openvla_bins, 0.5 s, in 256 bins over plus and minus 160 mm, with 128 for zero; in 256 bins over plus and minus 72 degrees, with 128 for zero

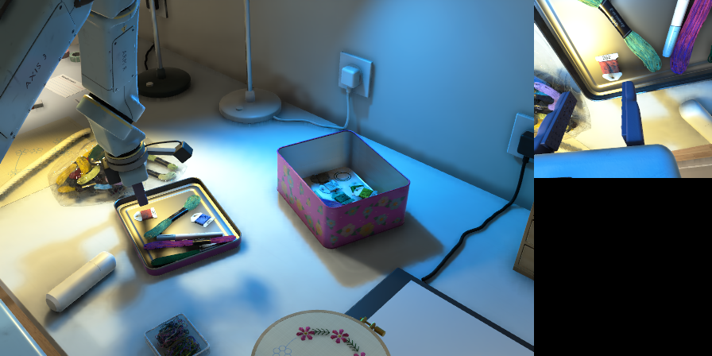R -220 33 1028, 10 72 68, 36 62 -70, 55. Camera 684, -2 -82 -58

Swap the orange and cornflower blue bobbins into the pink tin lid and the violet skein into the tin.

120 110 86 143 128 126 254
